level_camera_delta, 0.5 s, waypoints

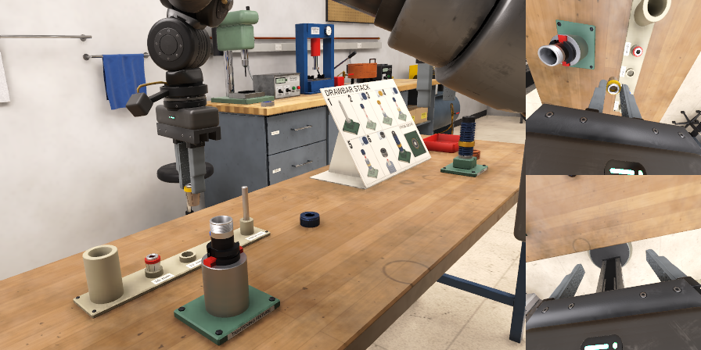R 312 82 769, 0 100 0, 67 0 74, 110. L -120 185 636, -1 100 1, -65 -1 76, 25. Base. Camera 1154, -1 27 96, 100 4 0

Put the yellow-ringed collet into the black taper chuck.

R500500501 L550465407499466499490 B500500500
